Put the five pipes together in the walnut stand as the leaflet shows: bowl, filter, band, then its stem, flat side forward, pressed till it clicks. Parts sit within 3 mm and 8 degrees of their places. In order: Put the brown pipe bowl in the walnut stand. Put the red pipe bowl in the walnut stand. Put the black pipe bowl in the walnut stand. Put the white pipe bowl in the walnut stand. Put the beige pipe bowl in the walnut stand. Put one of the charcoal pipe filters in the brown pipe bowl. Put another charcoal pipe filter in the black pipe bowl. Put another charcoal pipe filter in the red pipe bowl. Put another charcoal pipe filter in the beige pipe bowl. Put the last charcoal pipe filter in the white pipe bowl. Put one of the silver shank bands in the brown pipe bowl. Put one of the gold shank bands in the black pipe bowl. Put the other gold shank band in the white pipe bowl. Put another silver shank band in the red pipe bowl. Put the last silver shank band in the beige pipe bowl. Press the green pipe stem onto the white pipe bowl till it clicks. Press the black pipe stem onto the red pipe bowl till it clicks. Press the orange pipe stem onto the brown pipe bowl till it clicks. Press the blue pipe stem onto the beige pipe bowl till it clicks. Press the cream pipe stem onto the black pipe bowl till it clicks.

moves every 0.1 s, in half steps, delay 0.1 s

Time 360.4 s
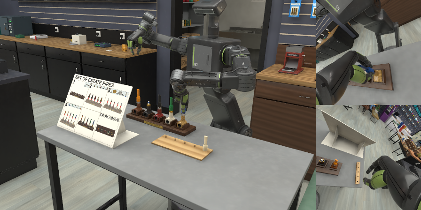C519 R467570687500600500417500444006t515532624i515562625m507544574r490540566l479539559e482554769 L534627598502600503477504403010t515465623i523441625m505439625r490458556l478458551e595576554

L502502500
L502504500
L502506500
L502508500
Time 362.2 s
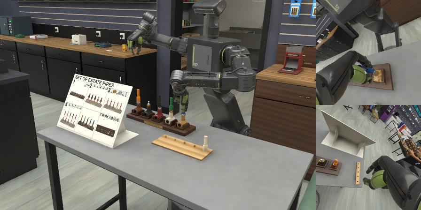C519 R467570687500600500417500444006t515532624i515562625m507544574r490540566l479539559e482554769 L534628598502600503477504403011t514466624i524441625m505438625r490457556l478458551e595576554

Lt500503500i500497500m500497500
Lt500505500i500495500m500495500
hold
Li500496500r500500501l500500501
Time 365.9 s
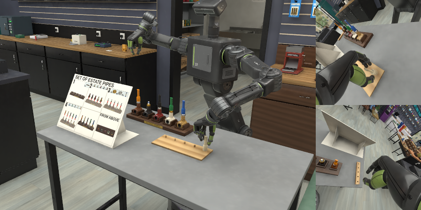C519 R467570686500600500417500444006t515532624i515562625m507544574r490540566l479539559e482554769 L555642541500600500541500409033t515477624i524429625m506429625r490460566l479461560e623576555

L500496504
Le498492498
hold
hold
hold
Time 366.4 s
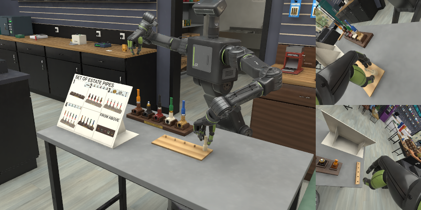C519 R467569686500600500417500444006t515532624i515562625m507544574r490540566l479539559e482554769 L555642542500600500541500409033t515477624i524429625m506429625r490460566l479461560e623575554

L500498502
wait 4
L502502502
L504506500
L504514500
L502522502
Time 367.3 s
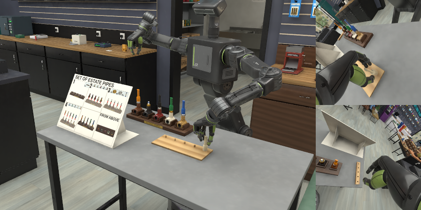C519 R467570686500600500417500444006t515532624i515562625m507544574r490540566l479539559e482554769 L555643542500600500541500409033t515477624i524429625m506429625r490460566l479461560e622575554

L500524502500500502500
L500522502t500497500i500504500m500504500
L502514502t501496500i500502500m500502500
L502506502t500497500i500503500m500503500
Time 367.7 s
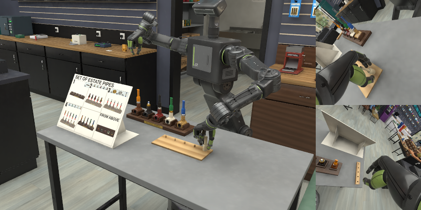C519 R467570686500600500417500444006t515532624i515562625m507544574r490540566l479539559e482554769 L555648542499600500541501409032t515477624i524430625m506430625r490460566l479461560e622577554

Lt500495499i500502499m500502499r500500499l500500499
Lt500500501i500501500m500501500r499500500l500500501
Lt500496500i500502500m500502500r500500499l500500499
Lt500499501i500502501m500503501r500500501l500500501
Lt500496500i500509500m500506500
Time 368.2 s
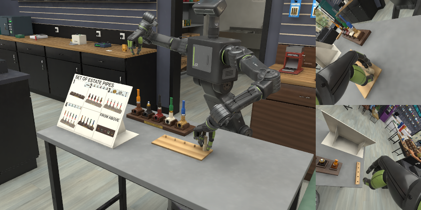C519 R467570686500600500417500444006t515532624i515562625m507544574r490540566l479539559e482554769 L555649542499600500541501409023t515471624i524433625m506433625r490460565l479461559e621577555

Lt500497500i500504500m500504500
Lt500496500i500505500m500505500
Lt500500499i500501500m500501500
Lt500492498i499504499m500504499r500500498l500500498
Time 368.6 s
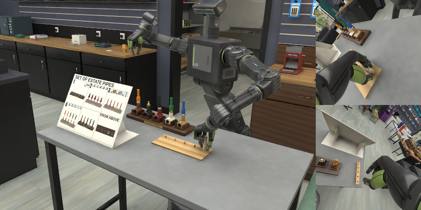C519 R467570686500600500417500444006t515532624i515562625m507544574r490540566l479539559e482554769 L555649542499600500541501409016t515469624i524439625m506437625r490460566l479461560e621577554

Lt501484494i498508497m500507496r500500497
Lt502480493i498510496m499509495l501500497
Lt501485495i499508497m499507496r500500497l501499497
Lt501489497i499506498m500507498r500500497
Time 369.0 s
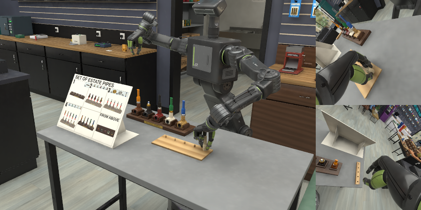C519 R467570686500600500417500444006t515532624i515562625m507544574r490540566l479539559e482554769 L555649542499600500541501409012t516466623i523441625m506439625r490460564l479461558e621577554

L500498502t500489497r500500497l501500498
Lr500500497l500500498
L500496502l500500498
L502482502r500500497l500500498
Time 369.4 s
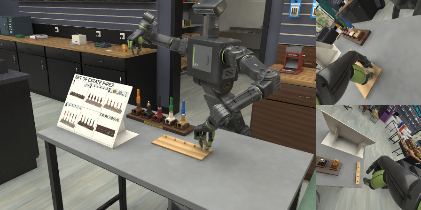C519 R467570686500600500417500444006t515532624i515562625m507544574r490540566l479539559e482554769 L555649542499600500541501409012t515467624i523441625m507439625r490460561l479460555e621577554

L502466502
L500450504r500499498l500499498
L496436506
L486430520500502498500
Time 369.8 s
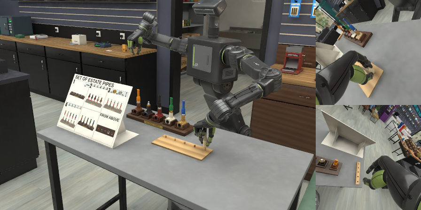C519 R467570686500600500417500444006t515532624i515562625m507544574r490540566l479539559e482554769 L555643542499600500541501409012t515467624i523441625m507439625r491460558l479460553e623575555

L473430536m499507497r499499499l500499499
L457440555500504500500
L445450569500504500500e472486494
L439460579500504498500r500498499e462490493
